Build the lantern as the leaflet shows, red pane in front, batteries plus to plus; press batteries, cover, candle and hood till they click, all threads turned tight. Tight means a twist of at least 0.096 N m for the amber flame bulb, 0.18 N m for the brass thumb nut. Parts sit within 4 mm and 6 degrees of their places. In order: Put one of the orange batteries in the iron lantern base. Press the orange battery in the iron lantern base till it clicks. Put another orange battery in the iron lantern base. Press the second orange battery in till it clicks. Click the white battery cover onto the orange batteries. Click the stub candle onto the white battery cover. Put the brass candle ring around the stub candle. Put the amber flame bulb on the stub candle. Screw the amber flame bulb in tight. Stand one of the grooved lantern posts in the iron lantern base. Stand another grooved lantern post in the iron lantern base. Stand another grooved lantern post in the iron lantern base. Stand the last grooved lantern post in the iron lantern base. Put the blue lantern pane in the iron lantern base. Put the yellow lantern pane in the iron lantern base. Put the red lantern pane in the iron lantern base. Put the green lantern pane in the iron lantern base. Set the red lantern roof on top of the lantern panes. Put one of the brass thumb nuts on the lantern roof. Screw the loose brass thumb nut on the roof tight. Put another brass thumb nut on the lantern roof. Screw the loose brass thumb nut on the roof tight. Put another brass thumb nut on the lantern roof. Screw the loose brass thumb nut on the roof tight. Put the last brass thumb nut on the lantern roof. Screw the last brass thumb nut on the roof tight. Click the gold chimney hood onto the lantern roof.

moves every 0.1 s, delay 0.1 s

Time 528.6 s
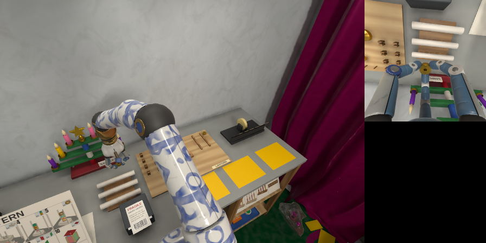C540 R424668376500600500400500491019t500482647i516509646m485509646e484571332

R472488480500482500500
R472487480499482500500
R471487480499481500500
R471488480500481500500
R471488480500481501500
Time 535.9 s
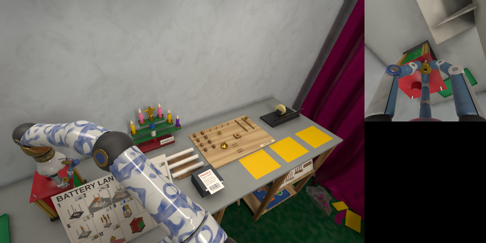C540 R384657348499600501448500415019t500483646i516509646m485509646e460583320

R500506501
R500505500499500500500
hold
R500502500
hold
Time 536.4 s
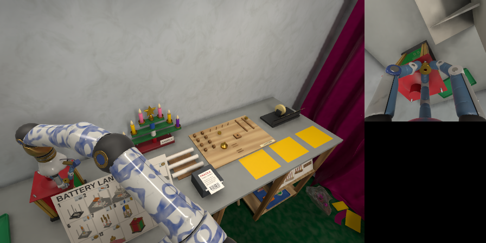C540 R384659348499600499448499415019t500483646i515510646m484508646e460585321

R500501500
Ri491493495m510494495
hold
hold
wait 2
R501502499
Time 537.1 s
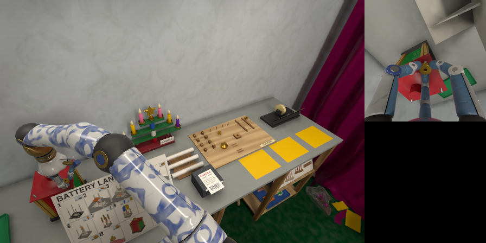C540 R383659348499600499448499415019t500483646i516509646m485509646e460585321

R501503499
R501503500
R500503500
R500504500
R500505500
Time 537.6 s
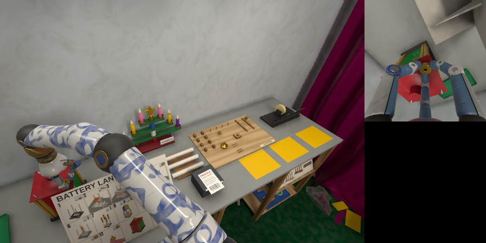C540 R384660347499600499448499415019t500483646i516509646m485509646e460585321

R500505500
R500506500
R500506500
R500505500
hold
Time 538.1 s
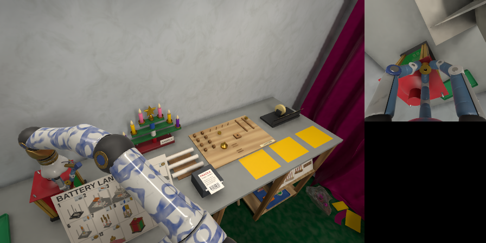C540 R384662347499600499448499415019t500483646i516509646m485509646e460586321

R500501500
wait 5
R500501500500513500500i488492494m511493494
R500501500500529500500t500511495i487492493m512492493
R501501500500543500500
R501501500500552500500
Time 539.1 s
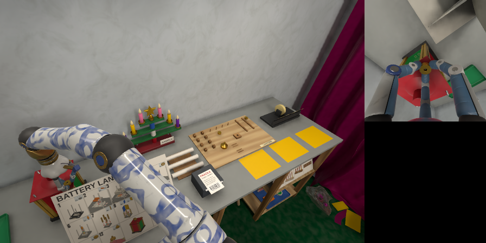C540 R384662347499600499432499427019t500483646i516509646m485509646e460585320

R501501500500557499500
R501501500500558499500
R501501500500558500500
R501501500501558500500
R500501500500558499500
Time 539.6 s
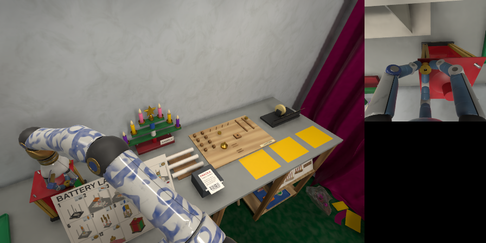C540 R384662347499600500402499521019t500483646i516509646m485509646e458583317

R500501500500558500500
R500501500501558500500
R500501500501558500500
R500501500500558500500
R500501500500557500500
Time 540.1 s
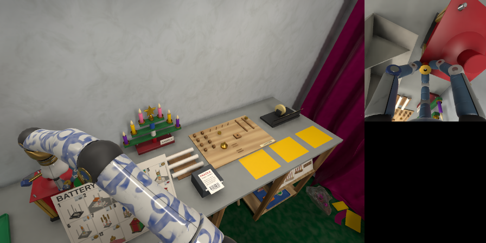C540 R384663347500600500472500596019t500483646i516509646m485509646e455582312

R500501500500558499500
R500501500500558499500
R500501500501557500500
R500501500501558500500
R500501500500558500500
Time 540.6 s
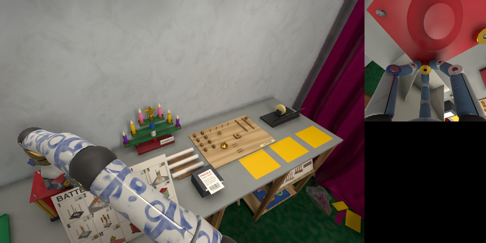C540 R384663347500600500570500571019t500483646i516509646m485509646e453583308

R500501501500556499500t501511495i487493493m511491494
R500501501500545499500
R500501501501531499500t500509496i490495495m509493495
R500501500501517500500t500503499i497498499m504498499
Rt500499500i501500500m500501500
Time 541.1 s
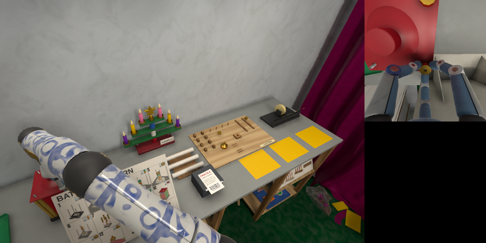C540 R384663347501600499600499491019t500483646i515509646m484508646e451584305

Rt500498500i502500500
Rt500498500i502500500m499501499
Rt500498500i502501500m498501499
Rt500498500i502501500
Rm498501500
Rt500498500
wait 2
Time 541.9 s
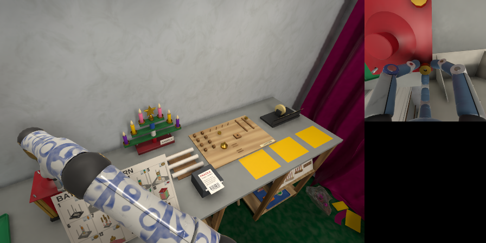C540 R384663347500600500599500486028t500477647i519511646m481511646e451584305

Ri501501500
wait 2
R500500500500486500500e504498506
R501500499500471501500
R501500499499457501500
R501500499500447500500
R500501500500443500500
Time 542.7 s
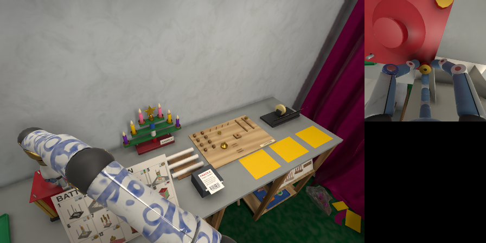C540 R384662347500600499597500524029t500477647i520512646m481511646e453582307

R500501501499442501500
R500501501499442501500
R501501501500442500500
R501501500500442500500
R500501500499441500500
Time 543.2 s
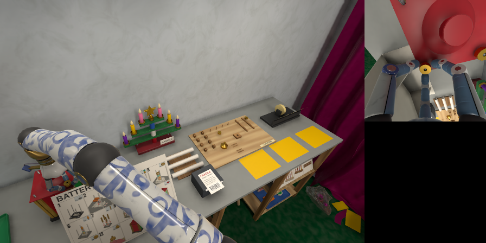C540 R384662347500600500526500597029t500477647i520512646m481511646e455582311

R500501500499441500500
R500501501500442501500
R500501500500442501500
R500501500500442500500
R500501500499442500500
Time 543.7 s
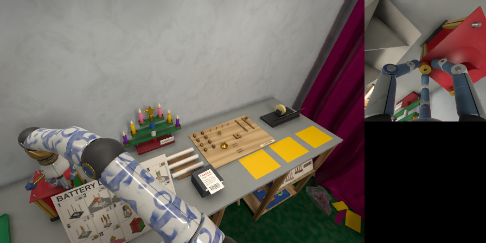C540 R384662347499600500426500568029t500477647i520512646m481511646e457583315

R500501500499442500500
R500501500500442500500
R499501500500442500500
R499501500500441500500
R500501500500442501500
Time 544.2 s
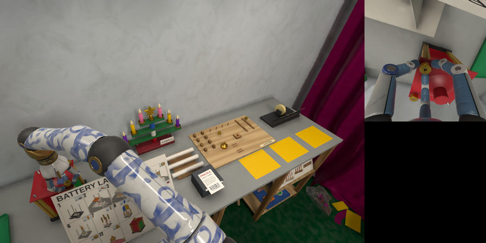C540 R384662347500600499406500467029t500477647i520512646m481511646e458585318

R500501500499442500500
R500501500500442500500
R500502500500442500500
R500501499500442501500
R500500499500441501500
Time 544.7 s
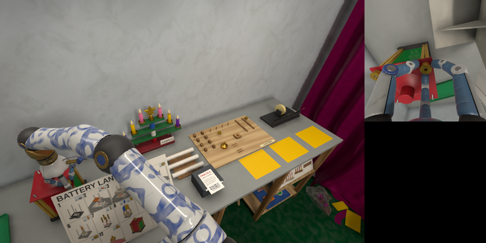C540 R384662347500600500484500401029t500477647i520512646m481511646e460587321

R500501500500444500500
R500501500500455500500
R500501500500469500500t500503500i498499500m502499500
R500501500500483500500t500505500i496498500m503498500
R500501500t500505500m504498500
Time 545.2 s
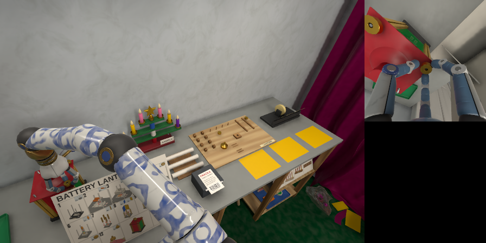C540 R384662347500600500567500426029t500478647i520512646m481511646e461588324

Rt500505500i496497500m504498500
Rt500505500i501500500m504498500
Rt500502499i497498498m502499499
Rt500506497i491495496m507496496
Rt500507496i488493495m509494495
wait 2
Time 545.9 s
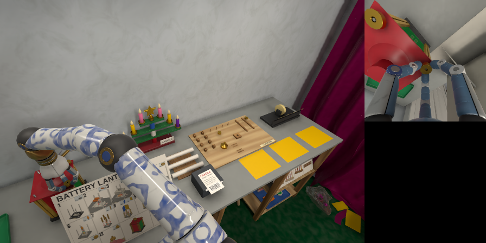C540 R383662347500600500570500429020t500483646i517511647m485509646e461589324

Rm509495496
Ri491494496
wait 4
R501501500500513500500
R501501499500529500500
R501501500500543500500
R501501500500553500500t500509496i489494494m509494495e499497498
R501501500500557500500t500510495i487494493m510493494
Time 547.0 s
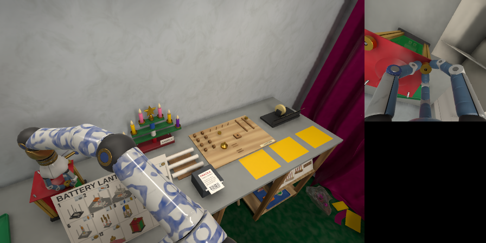C540 R384662347499600500519500402020t500483647i517509647m485509646e461587323

R501501500500558500500t500511495i486493493m512493493
R501500499500559499500
R501500499500559499500i487493494
R501501499500558499500m512492494
R501501499500558500500
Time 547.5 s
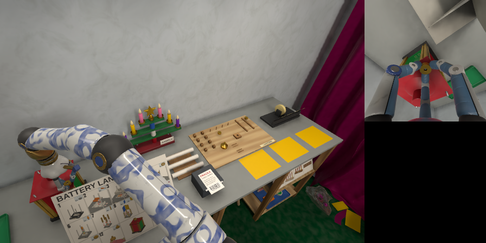C540 R384663347500600500430499429019t500483646i516509646m485509646e459586320

R501500499500558500500
R501500499500558500500
R500501499500558499500
R501501499500559499500
R501501499500559500500
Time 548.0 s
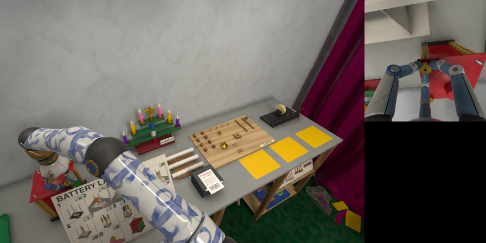C540 R384663347500600499404500528019t500483646i516510646m485509646e457584316

R500501499501558500500
R500501499500558499500
R500501499500558500500
R500501499501558500500
R500501500501559500500
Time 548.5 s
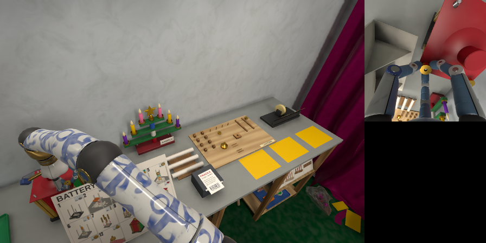C540 R384663347500600499480501598019t500483646i516510646m485509646e455583312

R500501500500559500500e498499496
R500501500500558500500
R500501500500558499500
R500501499500558499500
R500501500501558500500
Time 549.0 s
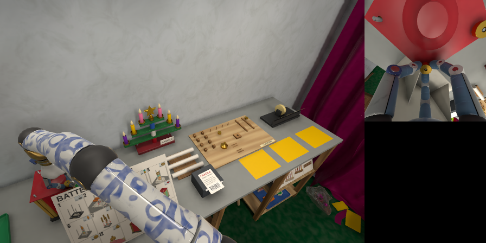C540 R384663347500600499577501564019t500483646i516510646m485509646e454583309

R500500500501557500500
R500500500500546500500
R500501500500531500500t500508496i490495495m509494495
R501501500500516500500t500503499i497498499m503498499
Rt500499500i501500500m499500500
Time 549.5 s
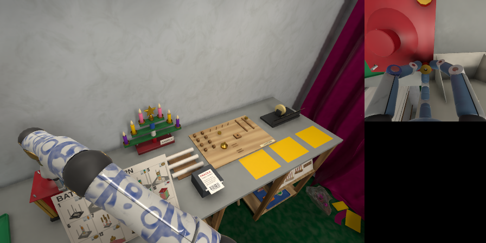C540 R384663347499600499599501487020t500483647i517509647m485509646e452583305

R500501500500501499500t500499500i501501500m499501500
R500501500t500499500i501502500m498501500
Rt500498500i501502500m498501500
Rt500497500i502502500m497501500
Ri502501500
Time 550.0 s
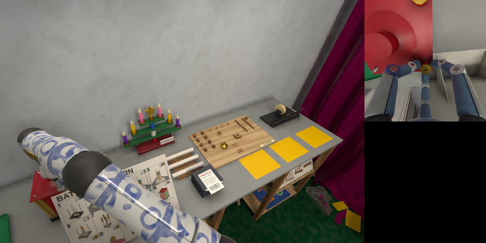C540 R384663347500600499599500486025t500480647i519511647m483510647e451583305

Rt500498500i501500500m498501500
hold
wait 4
R500500500500486501500
R500500500500471501500
R501500500500457500500
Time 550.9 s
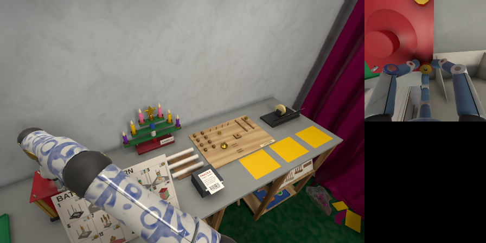C540 R384662347499600499600501500029t500477647i520512647m480511647e452583306

R501501500500447500500
R501501501500443500500
R501501501499442500500
R500501500499442500500
R500501500499442501500
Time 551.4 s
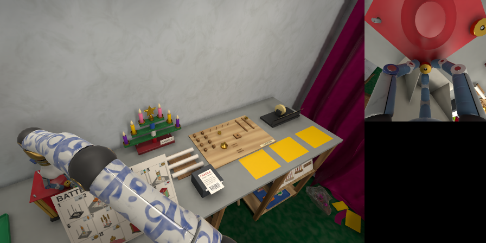C540 R384662347500600500564500577029t500477647i520512647m480511647e453583309

R500501500500441501500
R501501500500441501500
R500501500499442500500
R500501501499442500500
R500501501500442500500
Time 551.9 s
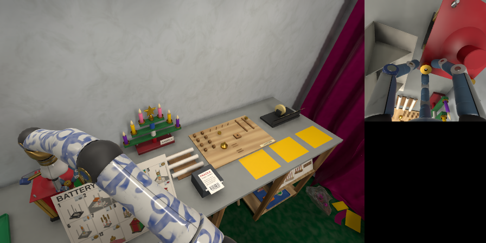C540 R384662347500600499462500592029t500477647i520512647m480511647e456582313

R500501500500442500500
R500501500500442500500
R500501500499442500500
R500501500499442500500
R500501500500441501500
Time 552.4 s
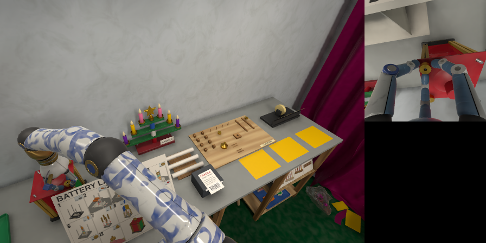C540 R384662347500600499400500499029t500477647i520512647m480511647e458584317

R500501500500441501500
R500501500500442500500
R500501500500442500500
R499501499500442500500
R500501499500442500500e504506509
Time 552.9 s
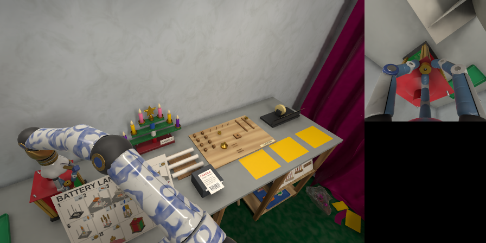C540 R384662347500600500445499417029t500477647i520512647m480511647e459585320

R500501500499442500500
R500501501499442501500
R500501500500443501500
R500501499500455500500
R500501500500469500500t500504500i497498500m502499500
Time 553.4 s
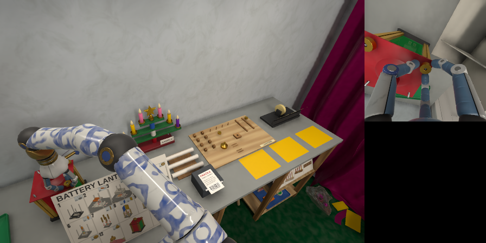C540 R384662347500600499547500412029t500477647i520512647m480511647e461588324

R500501500500483500500t500506500i495497500m504498500
Rt500506500m504498500
Rt500506500i497499500m504498500
Rt500501499i500500499m504497500
Rt500504498i494497497m503498498
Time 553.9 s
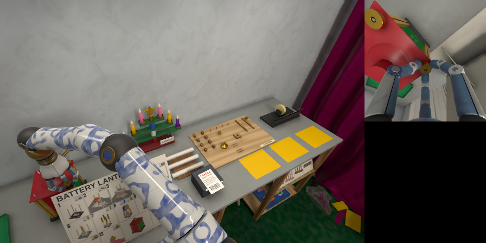C540 R384662347500600499571500429022t500482648i518510648m484509647e461589324

Rt500508496i489493495m508495496
Rt500510496i487493495m509495495
Ri489493495
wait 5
Ri489493494m509494495
Rt500510495i487492493m511493494
Rt500512494i486491492m512493493
Ri485491492m513492493
hold
R500500499500502500500
R500500499500514500500
R500500500500528500500
R501500500500542500500
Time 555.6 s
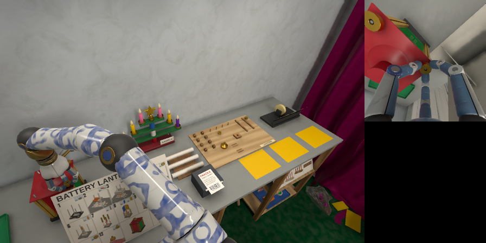C540 R384662347500600499564499423019t500483647i517509647m486509646e461589324

R500501500501553500500
R500501500501558500500
R501500500500558500500
R501500500500558500500m511491493
R501501500500558500500
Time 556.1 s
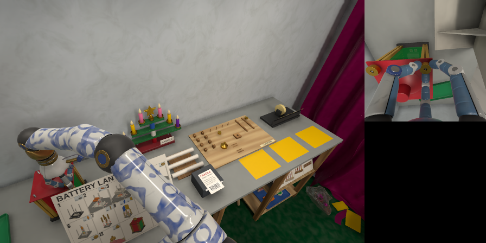C540 R384662347500600500476499403019t500483647i517509647m486509646e460586321

R501501500500559499500
R501501500500559499500
R500501500500558500500
R501500500500558500500
R501501500500558500500
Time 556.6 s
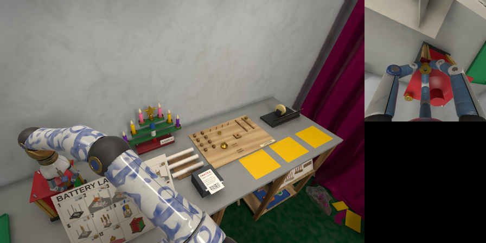C540 R384663347500600499403499475019t500483647i516509647m485509646e458584318

R501501500501559499500
R501500499500559499500e498498495
R500501499500558500500
R501501500500558500500
R501500500501558499500
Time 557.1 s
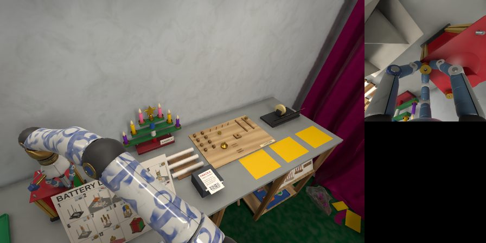C540 R384663347499600499441500581019t500483647i516509647m485509646e456583314

R500500500501558499500
R500501499501558500500
R500501499500559500500
R500500500500559500500
R500501500500558500500
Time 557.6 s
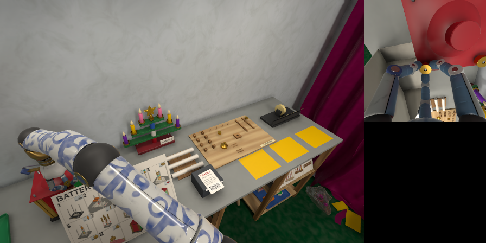C540 R384663347500600499534501594019t500483647i516509647m485509646e454583310

R500501500501558500500
R500500499501558499500i486491493m511490494
R500500499500556499500
R500501500500545500500
R500501500500532500500t500509496i489493495m508493495
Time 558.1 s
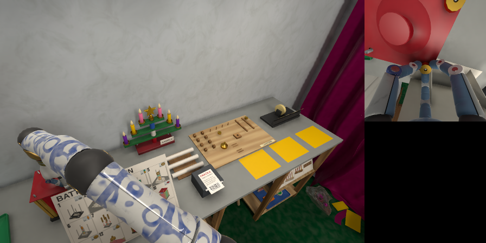C540 R384663347500600499599500516019t500483647i516509647m485509646e452583306

R500500500500517500500t500503499i496498499m503498499
Rt500499500i501500500m500501500
Rt500499500i501501500m499501500
Rt500498499i502501499m498501499
Rt500498499
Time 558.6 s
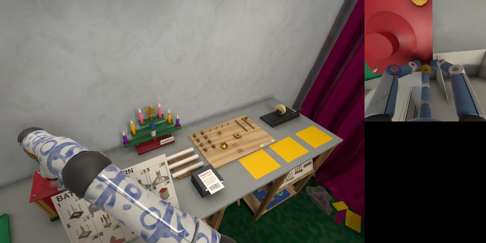C540 R384663347499600499599500486024t500481647i519510647m483510646e451583305

Rt500497500i503502500m497501500
Rm498501500
Rt500498500i501501500
Rm499500500
Rt500499500
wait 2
R501501499500487500500
R501502499500471500500
R501501500500457500500
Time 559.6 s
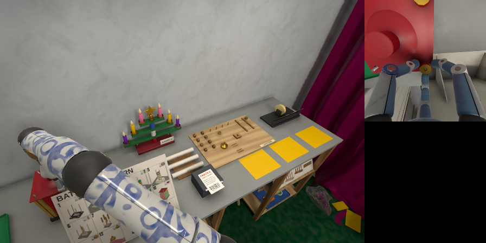C540 R384663347499600499600500494029t500477647i520512647m481511646e452583305

R500501500500447500500
R500501500500443500500
R501501500499442501500
R501501500499442501500
R501501500500442500500
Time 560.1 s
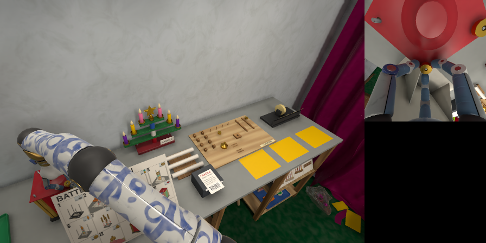C540 R384663347500600499564501577029t500477647i520512647m481511646e454582309

R500501500500442500500
R500501500499442500500
R500501501499442500500
R500501501500441501500
R500501500500441501500
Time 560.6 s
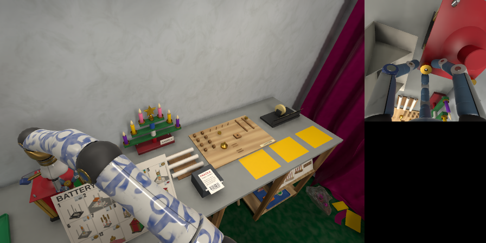C540 R384663347500600499462501593029t500477647i520512647m481511646e455583312

R500501500499442500500e505503510
R500501500499442500500
R500501501500442500500
R500501499500442500500
R500501500500442500500
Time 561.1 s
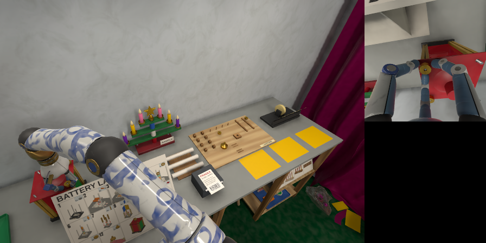C540 R384663347500600500400500510029t500477647i520512647m481511646e458584317

R500501500499442500500
R500501500499442500500
R500501500500441501500
R500501499500442501500
R500501499500442500500
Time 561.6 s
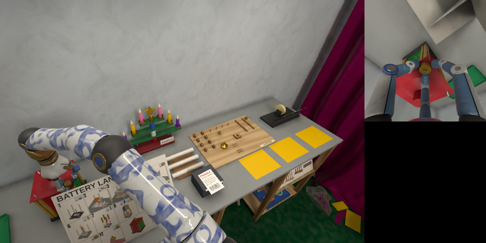C540 R384663347500600499445499417029t500477647i520512647m481511646e460586321

R500501499500442500500
R500501500500442500500
R500501500500444501500
R500501500500455501500
R501501500500468500500t500503500i497498500m502499501
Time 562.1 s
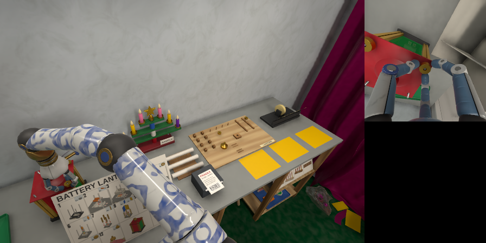C540 R384663347500600500546500411029t500477647i520512647m481511646e461588323

R501501500500483500500t500505500i495497500m503498501
Rt500505500m504498500
Rt500501500i495497500m505497500
Ri499500500m505497500
Rt500502499i498499499m501500499
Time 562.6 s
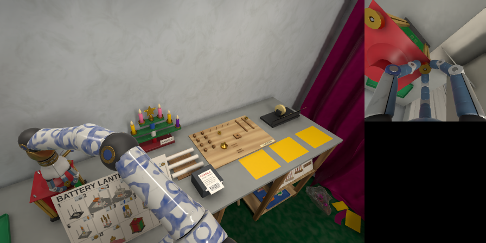C540 R384663347499600500570500429022t500480647i517510648m485509647e461588324

Rt500507498i493496497m505497497
Rt500510496i488493494m509495494
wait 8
R500500500500513500500t500512495i485491492m513492493e499502501
R499500500500528500500t500513494i484490491m514492492
R500501500500541500500m514491492
R500501500500550500500t500514493i481489489m515489491
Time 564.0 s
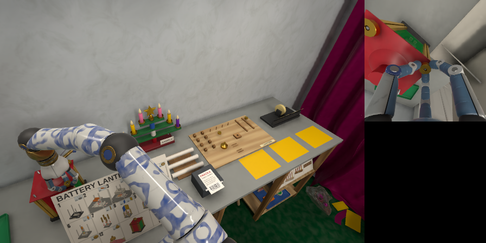C540 R384663347500600500555500416019t500482647i516509647m486509646e461588324

R500501500500555499500t500516492i479489487m517488489
R500500500500556499500t500517491i477488485m519487487
R501500500500556500500i477488486
R501500500500556500500m518486488
R501500500500556500500
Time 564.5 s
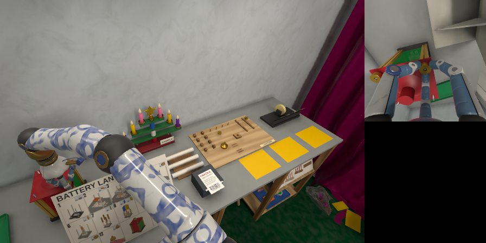C540 R384663347500600499461499408018t500482646i515509646m487509646e460586321

R501500500500556499500
R501500500500556499500
R501501500500556500500
R501500500501556500500
R501500499500556499500
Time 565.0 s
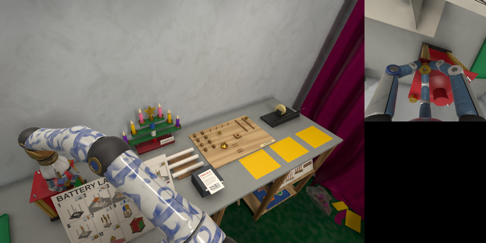C540 R384663347500600499401499487018t500482646i515509646m486508646e458584318

R501501499500555499500
R502501499500555500500
R502500499501556500500e500495496
R501500499500555500500
R501500499500549500500
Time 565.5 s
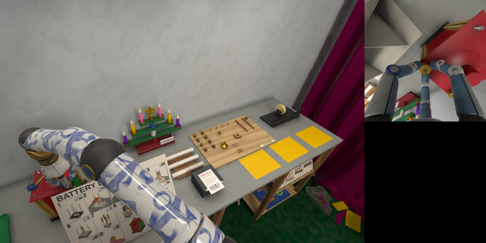C540 R384663347500600500438500579018t500483646i515510646m486509646e457583314

R501500499500541500500
R501500499500533499500i479486486m519486487
R501500499500527500500
R501500498500524500500
R501500498500524500500
